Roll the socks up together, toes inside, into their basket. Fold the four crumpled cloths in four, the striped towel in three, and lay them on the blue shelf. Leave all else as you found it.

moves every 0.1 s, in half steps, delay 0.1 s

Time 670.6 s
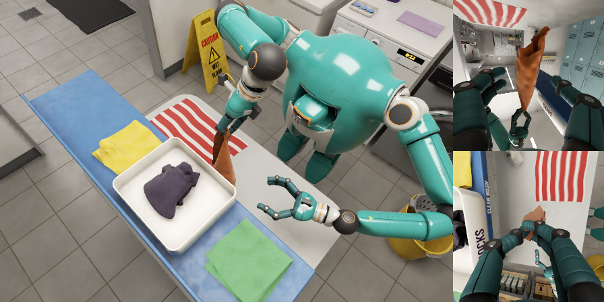C556 R502645365467594504564519574000t500494645i512498643m488505648e506609432 L538701345409510540460500408074t500546646i512455647m488455647e665686322

L502504498
hold
hold
hold
hold
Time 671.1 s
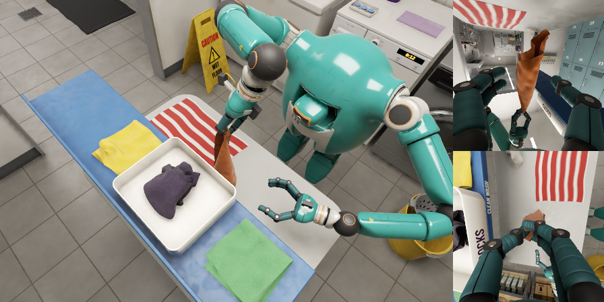C556 R502645365467594504564519574000t500494645i512498643m488505648e506609432 L538703344409510540460500408074t500546646i512455647m488455647e665687322

hold
hold
hold
hold
hold
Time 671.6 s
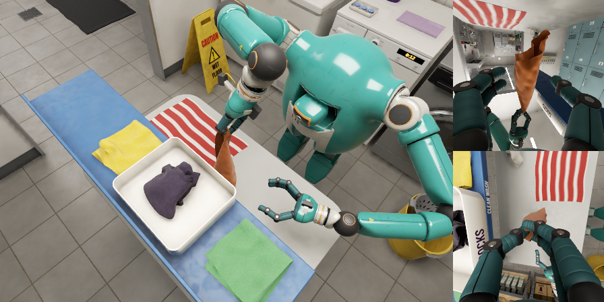C556 R502645365467594504564519574000t500494645i512498643m488505648e506609432 L538703344409510540460500408074t500546646i512455647m488455647e665687322

hold
hold
hold
hold
hold
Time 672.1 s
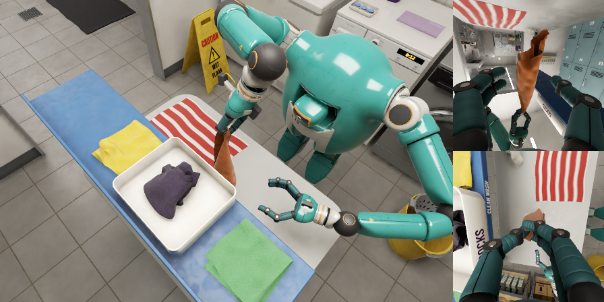C556 R502645365467594504564519574000t500494645i512498643m488505648e506609432 L538703344409510540460500408074t500546646i512455647m488455647e665687322

hold
hold
hold
hold
hold
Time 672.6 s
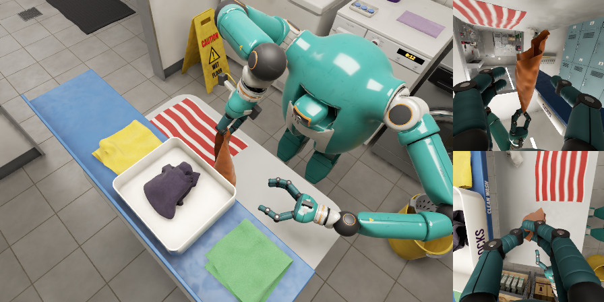C556 R502645365467594504564519574000t500494645i512498643m488505648e506609432 L538703344409510540460500408074t500546646i512455647m488455647e665687322

hold
hold
hold
hold
hold
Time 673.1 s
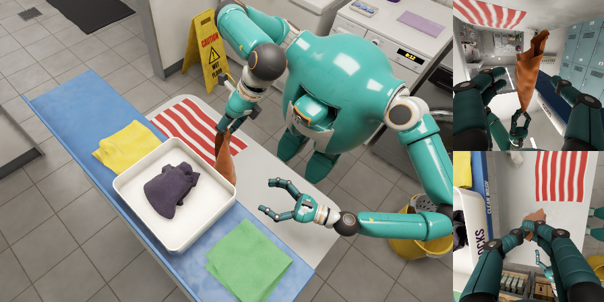C556 R502645365467594504564519574000t500494645i512498643m488505648e506609432 L538703344409510540460500408074t500546646i512455647m488455647e665687322

hold
hold
hold
hold
hold
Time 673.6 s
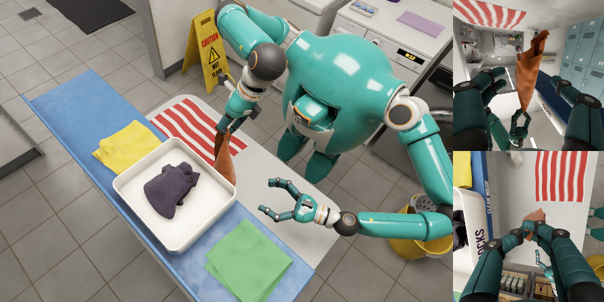C556 R502645365467594504564519574000t500494645i512498643m488505648e506609432 L538703344409510540460500408074t500546646i512455647m488455647e665687322

hold
hold
R500500500498504500500 Lt500495500i500505500m500505500
R500500498496510500500e504490504 L502498502500498500500t500488500i500512500m500512500
R500500498494512501500 L502498502500496500500t500488500i500512500m500512500
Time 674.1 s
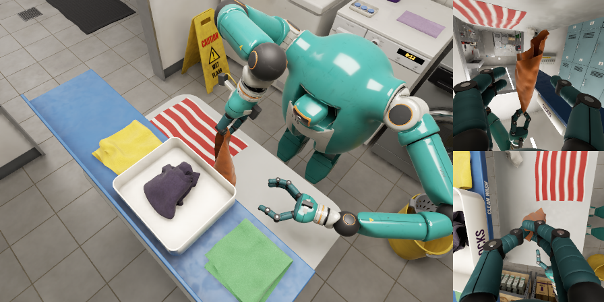C556 R502645365467594504566520572000t500494645i512498643m488505648e506609432 L538703344409510540460500408070t500544646i512457647m488457647e665687322

R502498498494512501500e506488503 L502496502t500488500i500512500m500512500
R500500498494512501500 L502498502500498500500t500488500i500512500m500512500
R500498498494514501500e509486505 L502498502500496498500t500488500i500512500m500512500
R500502498494514501500 L502500502t500496499i500503499m500503499
R502498498494514501500e511486505 L500494502500498500500t500486495i500511497m500511497e502496498
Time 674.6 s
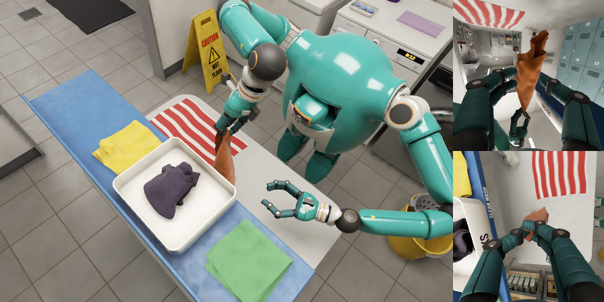C556 R502645364467594503573524564000t500494645i512498644m488505648e508607433 L539702345408511537463500407037t500527646i512473647m488473647e667686323

R498504498494514501500 L502500504500496500500t500497500i500502500m500502500e504496496
R500500498494516501500 L502496502500496500500t500487496i500510498m500511498e504492496
R502494498492516501500 L502492502500496500500t500504502i500500501m500500501e504490498
R502498498492516501500 L502496502500496498500t500495499i500504499m500505499e504494500
R500500498492518501500 L502498504500496498500t500506503i500497502m500497502e504494500
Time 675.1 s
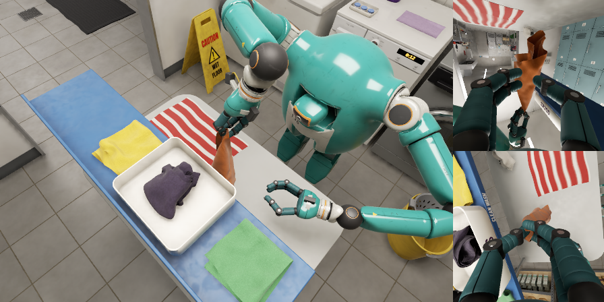C556 R502644363466594501582529550000t500494645i512498644m488505648e509605434 L540701345406511533466500406018t500517643i512481645m488482645e668684322

R500500498492518501500 L502496502m500497501
R500502498492518499500 L502496502500496500500
R500500496492520499500 L502496502500496500500
R500500496492520501500 L502496504500496498500
R500500496490522501500 L502496504500494498500t500501500
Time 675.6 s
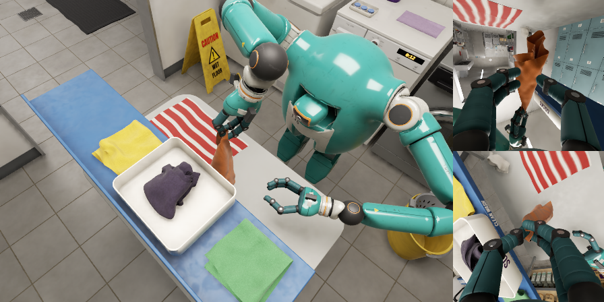C556 R502644363466594500589532532000t500494645i512498644m488505648e509605434 L540700346405512530470501405025t500521646i512479647m488479646e669682322

R500500498490522501500 L502496504
R500500498490522501500 L502496504500496500500
R500500496490522501500e506492503 L502494504500494498500
R500500496490524501500 L502496502500494498500
R502498496490524501500 L502494502500494498500
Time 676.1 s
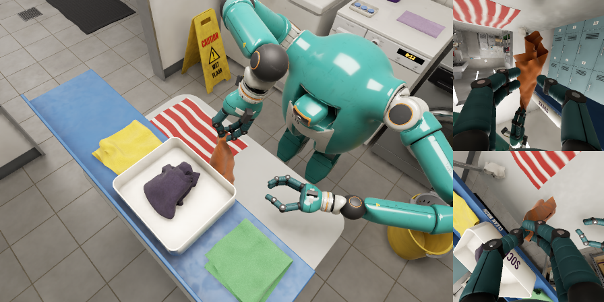C556 R502645362465594499593535513000t500494645i512499644m488505648e510604434 L541699347404513526474501403026t500522646i512479647m488479646e670679322

R502502496490524499500 L502498504500494498500
R500500496488524501500 L502494504500494500500
R500500496488526501500 L502494504500494500500
R502500496488526501500 L504494504500494498500
R502500496488524499500 L502494504500496498500
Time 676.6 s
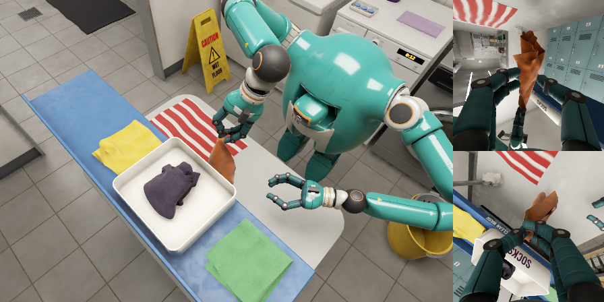C556 R502645361463593498592536484000t500494645i512499644m488504648e511603434 L542698347403514520480501402026t500522646i512479647m488479646e670677321

R500500496488524499500 L502494504500496498500
R500500496488526499500 L502496502500494498500
R502500496490524499500e508494501 L502494504500494498500
R502500496490524499500 L502494504500494500500
R500498496488524499500 L502494504500494500500
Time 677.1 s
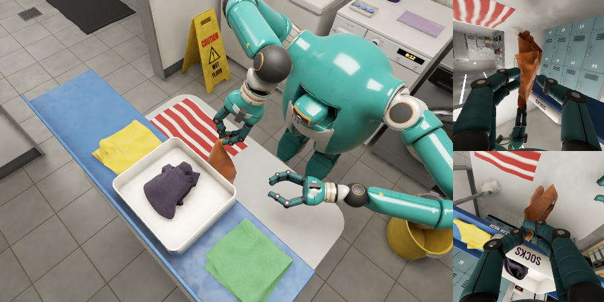C556 R502645360463593496586533460000t500494645i512499644m488504648e512602434 L542696348402516515485501401026t500522646i512479647m488479646e670673320

R500496496488524501500 L502494504500494498500
R500500498490522501500 L502496504500494498500
R500502496490522499500 L502496504
R500500496488522499500 L502494502500496498500
R500500496490522499500 L500494504500494498500
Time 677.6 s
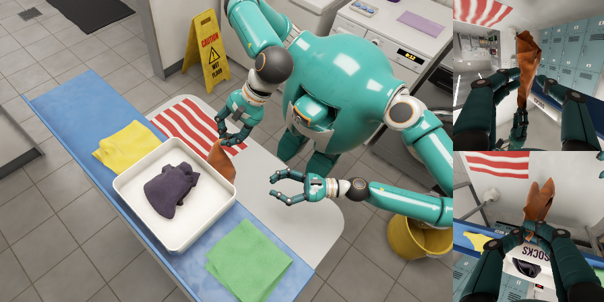C556 R502644358461592495575528440000t500495645i512499644m488504648e513602434 L543695349402517510490501401026t500522646i512479647m488479646e670671320

R500500498490520499500 L500494504
R500500498490520499500 L500496504500496500500
R500500498490520501500 L502496502500494500500
R502500496492518501500e508494501 L502496504500496498500
R502500496492516499500 L500496502500496498500
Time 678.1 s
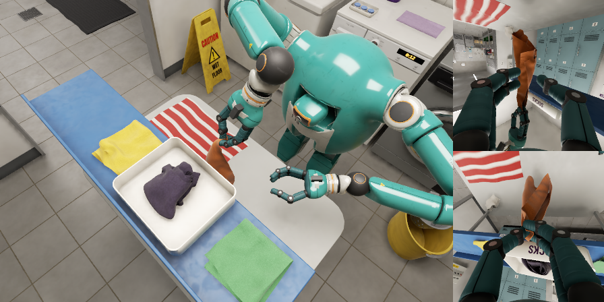C556 R502645358460591494562522424000t500495645i512499644m488503648e513602434 L543694349402518505495501400026t500522646i512479647m488479646e669669319

R502498496492516499500 L500494502500496500500
R498504498492516499500 L500498504500496500500
R500500498492516501500 L500496504500496498500
R500498498492516501500 L500496502
R502498498494514501500 L502496502500496500500
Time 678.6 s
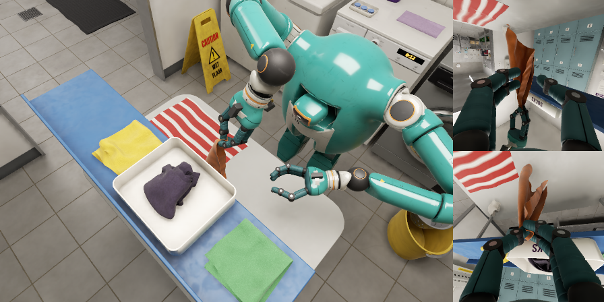C556 R502645357459591493550516415000t500495645i512500644m488503648e514601434 L543692350402519502498501400026t500522646i512479647m488479646e668668319

R502500498494514499500
R500500498494514499500 L500496504500498500500
R500500498494512501500 L496496504498498498500e503546506
R500500498494512501500 L498496502500496500500e512598521
R502500496494512499500 L500496500500496500500e512632537
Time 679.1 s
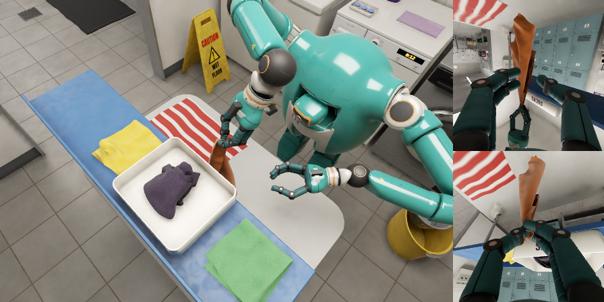C556 R502645356458591493539511408000t500495645i512500644m488503648e515601433 L543692351402520499501500400026t500522646i512479647m488479646e667671319

R502498498494512499500 L504494498500496500500e507634547
Le504588536
R498502500 L502502498
hold
hold
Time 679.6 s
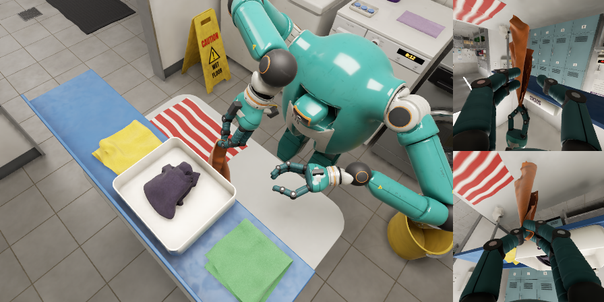C556 R502644356458591493533507406000t500495645i512500644m488503648e515600433 L544691351402520497503501400026t500522646i512479647m488479646e669696327

Ri500482489
hold
hold
hold
hold
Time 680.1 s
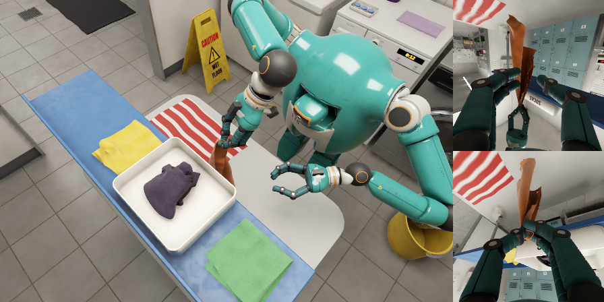C556 R502645356458591493533507406000t500495645i512500644m488503648e515601433 L544691351402520497503501400026t500522646i512479647m488479646e669696327

hold
hold
hold
hold
hold
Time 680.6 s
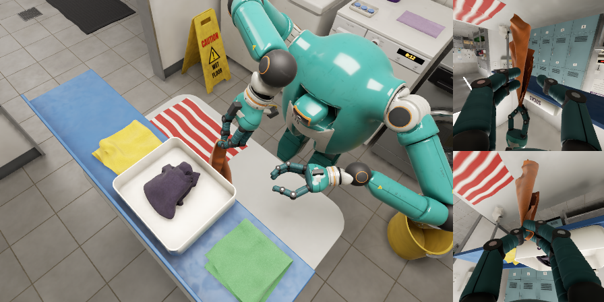C556 R502645356458591493533507406000t500495645i512500644m488503648e515601433 L544691351402520497503501400026t500522646i512479647m488479646e669696327

hold
hold
hold
hold
hold
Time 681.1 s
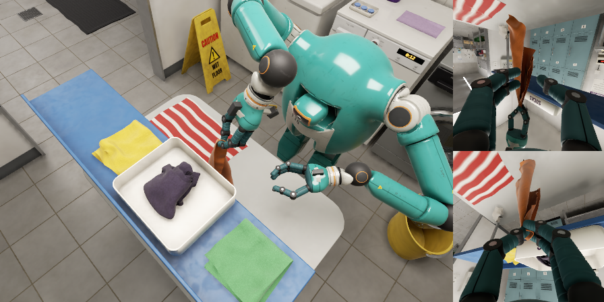C556 R502645356458591493533507406000t500495645i512500644m488503648e515601433 L544691351402520497503501400026t500522646i512479647m488479646e669696327

hold
hold
hold
hold
hold
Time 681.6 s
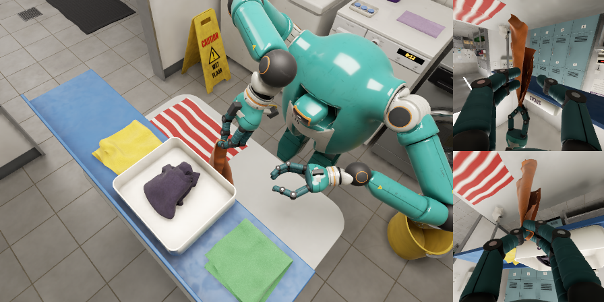C556 R502645356458591493533507406000t500495645i512500644m488503648e515601433 L544691351402520497503501400026t500522646i512479647m488479646e669696327

hold
hold
hold
hold
hold
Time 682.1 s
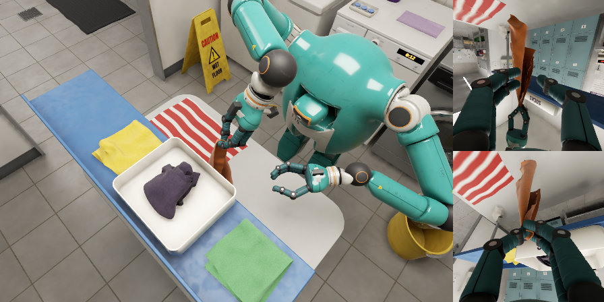C556 R502645356458591493533507406000t500495645i512500644m488503648e515601433 L544691351402520497503501400026t500522646i512479647m488479646e669696327

hold
hold
hold
hold
hold
hold
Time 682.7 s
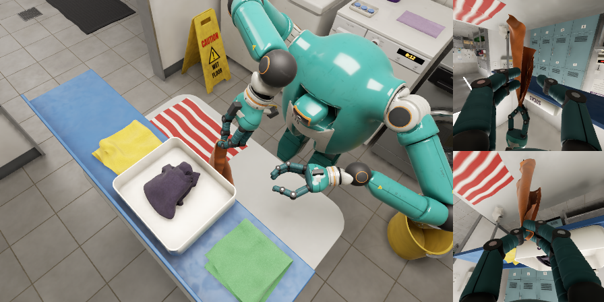C556 R502645356458591493533507406000t500495645i512500644m488503648e515601433 L544691351402520497503501400026t500522646i512479647m488479646e669696327

hold
hold
hold
hold
hold
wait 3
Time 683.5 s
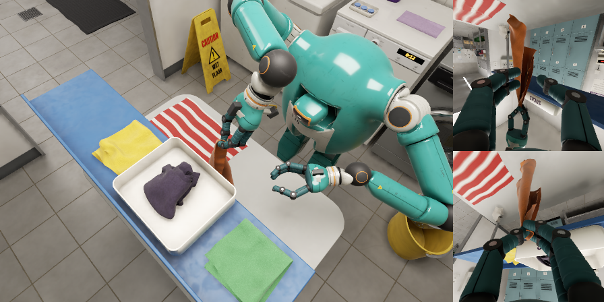C556 R502645356458591493533507406000t500495645i512500644m488503648e515601433 L544691351402520497503501400026t500522646i512479647m488479646e669696327

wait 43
L490496497500504500500t500498500i500502500m500501500
L481492494500506502500t500494498i500505499m500504499
L475490491500508502500t500497499i500502499m500502500
L471490491500510502500t500499500
L467488490500512502500t500502501
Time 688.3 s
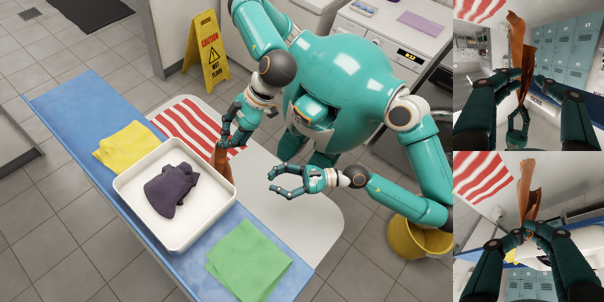C556 R502645356458591493533507406000t500495645i512500644m488503648e515601433 L540690350402519501499501400020t500518645i512482646m488481646e667693325

L464490488500512502500i500499501
L460490486500512504500
L456490487500514504500
L454490487500516504500
L452492485500516504500
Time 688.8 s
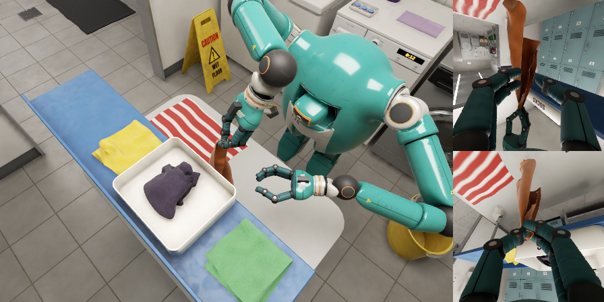C556 R502645356458591493533507406000t500495645i512500644m488504648e515601433 L530687347402516513487501401022t500520645i512481647m488481646e658685320

L452494485500514502500
L454494487500512502500
L458494488500510502500
L460496488500510502500
L465496490498510502500
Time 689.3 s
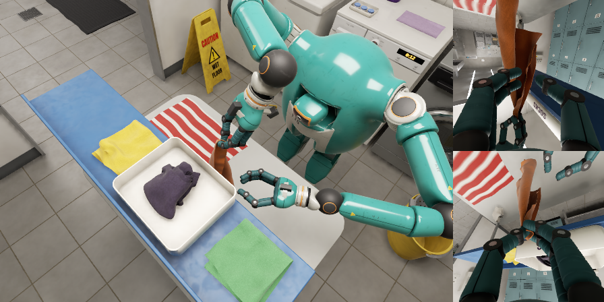C556 R502645356458591493533507406000t500495645i512500644m488504648e515601433 L517685343404513525475501403022t500520646i512481647m488481646e646670315

L467498492498508502500
L471500493500506500500
L475500495500506500500
Le478474500
L496500498
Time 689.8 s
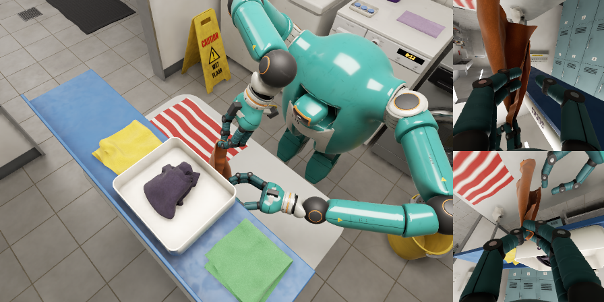C556 R502645356458591493533507406000t500495645i512500644m488504648e515601433 L509685341406512532468500405022t500520646i512481647m488481646e635659314

hold
hold
hold
hold
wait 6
L494498497500508502500t500498500i500502500m500501500
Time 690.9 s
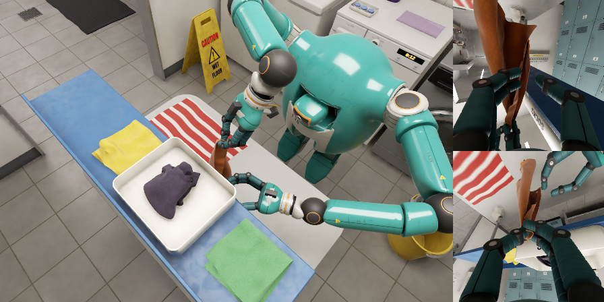C556 R502645356458591493533507406000t500495645i512500644m488504648e515601433 L508685341406512532468500405022t500520646i512481647m488481646e634657314

L487492493500514502500t500497499i500503499m500502500
L481488492500518500500t500492498i500507498m500505499
L479490494502522500500t500498499i500502499m500501499
L479492496500524502500t500501500i500499500m500501500
L478494500500522502500t500503501m500499501
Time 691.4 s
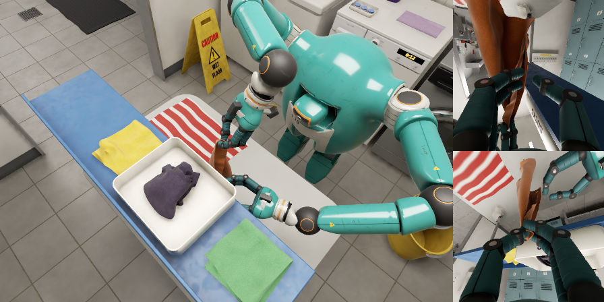C556 R502644356458591493533507406000t500495645i512500644m488504648e515601433 L505683340411510544456500410013t500515644i512486646m488484646e626648316

L479498506500514500500i500498501
L479498512t500501501
L481500514
L481498514
L483500514
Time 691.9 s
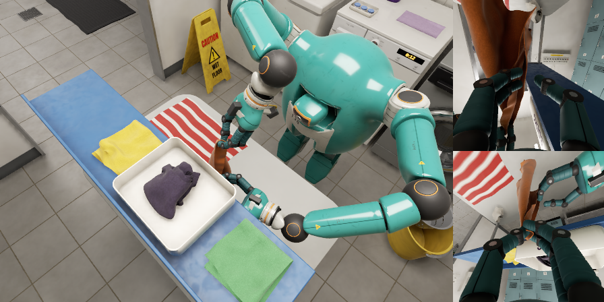C556 R502645356458591493533507406000t500495645i512500644m488504648e515601433 L499682342416510554446500416018t500518645i512483647m488483647e616646318

L485500512
hold
L498500502
hold
hold
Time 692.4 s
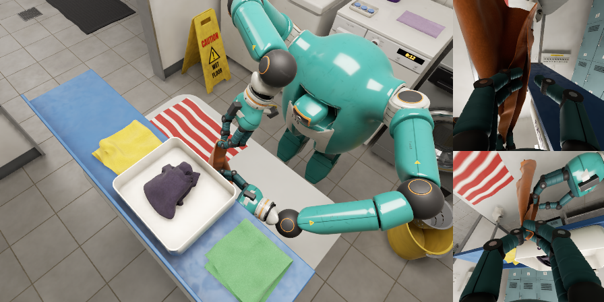C556 R502645356458591493533507406000t500495645i512500644m488504648e515601433 L497682344416510554446500416018t500518646i512483647m488483647e614647318

hold
hold
hold
hold
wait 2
L496504500500504500500
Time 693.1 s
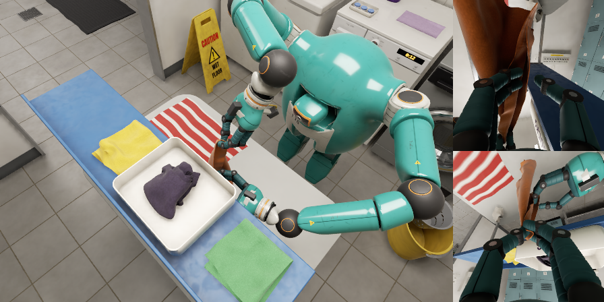C556 R502645356458591493533507406000t500495645i512500644m488504648e515601433 L497682344416510554446500416018t500518646i512483647m488483647e614647318

L494508501500508500500
L492508503500510502500
L492510503500512502500
L492514503502512502500
L492514503502512500500
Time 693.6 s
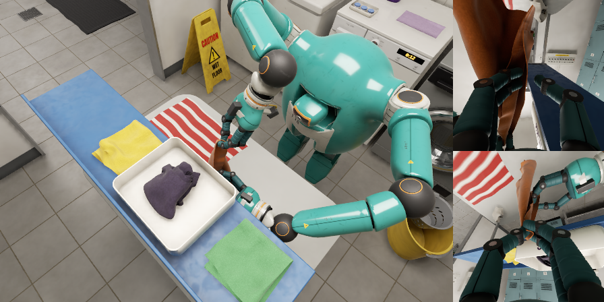C556 R502645356458591493533507406000t500495645i512500644m488504648e515601433 L495683345419509558441500419018t500518646i512483647m488483647e610649320

L494514503500512500500
L494514503500510502500
L496516502500508500500
L496512502500506500500
L496510502500506500500
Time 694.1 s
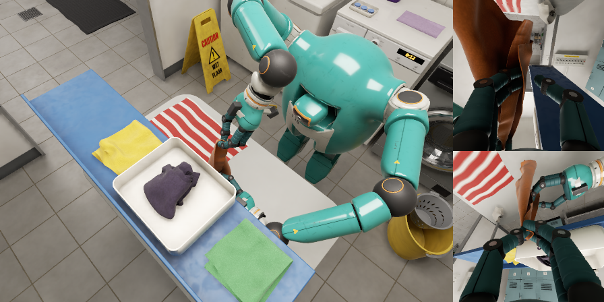C556 R502645356458591493533507406000t500495645i512500644m488504648e515601433 L494688346426508567433500426018t500518646i512483647m488483647e603653322

L498510500
L498506500500502500500
hold
L500500500
hold
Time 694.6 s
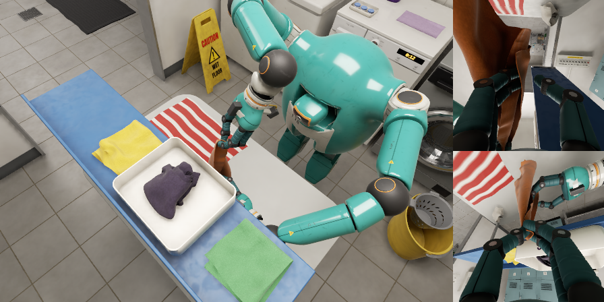C556 R502645356458591493533507406000t500495645i512500644m488504648e515601433 L493689346429508569430500428018t500518646i512483647m488483647e601655323

hold
hold
hold
hold
hold
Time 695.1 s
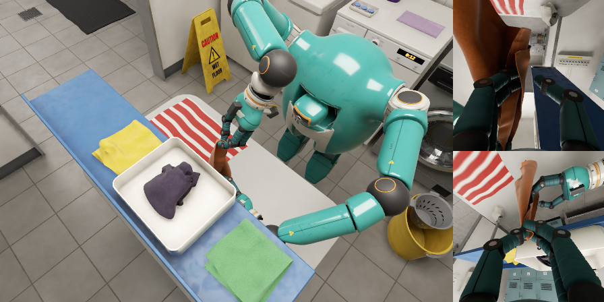C556 R502645356458591493533507406000t500495645i512500644m488504648e515601433 L493689346428508569430500428018t500518646i512483647m488483647e601655323

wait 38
L500504500
L502510502e496502502
L502514502e496504502
L502514500e498508500
L504520500e500512498
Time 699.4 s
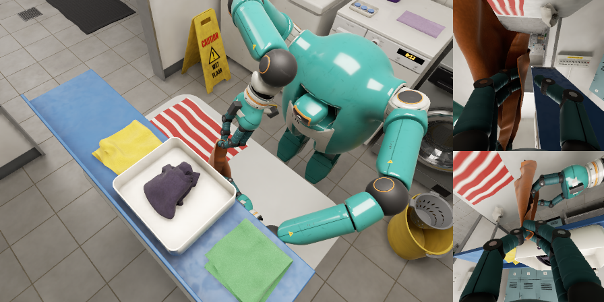C556 R502644356458591493533507406000t500495645i512500644m488504648e515600433 L494691346428508569430500428018t500518646i512483647m488483647e601655324

L504516500e500510498
L504514500e500508500
L502512502e500508500
Le500504500
hold
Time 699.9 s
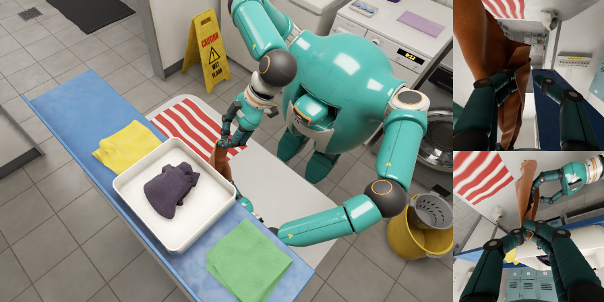C556 R502644356458591493533507406000t500495645i512500644m488504648e515600433 L494695346428508569430500428018t500518646i512483647m488483647e601657323

hold
hold
hold
L502500500
L504498502
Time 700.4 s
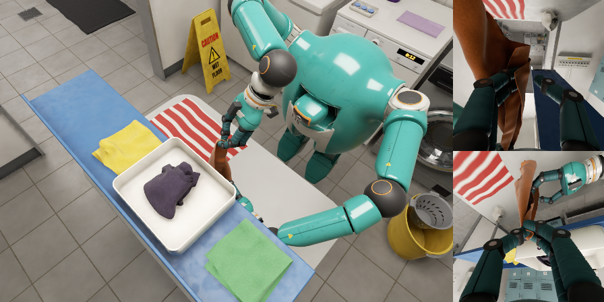C556 R502645356458591493533507406000t500495645i512500644m488504648e515601433 L494695346428508569430500428018t500518646i512483647m488483647e601658323

L504498504
L502498504
hold
L500498500
hold
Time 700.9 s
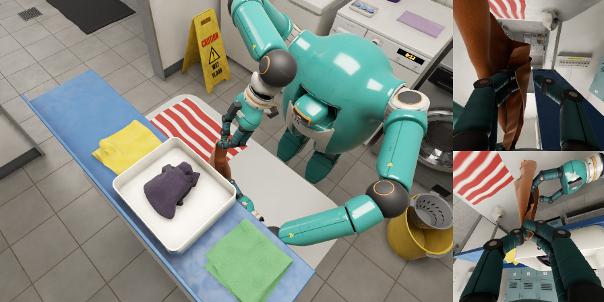C556 R502645356458591493533507406000t500495645i512500644m488504648e515601433 L495695347428508569430500428018t500518646i512483647m488483647e602657323

hold
Lt500499500i500501500m500501500
Lt500495500i500505500m500505500
hold
Lt500495500i500505500m500506500
Lt500495500i500505500m500506500
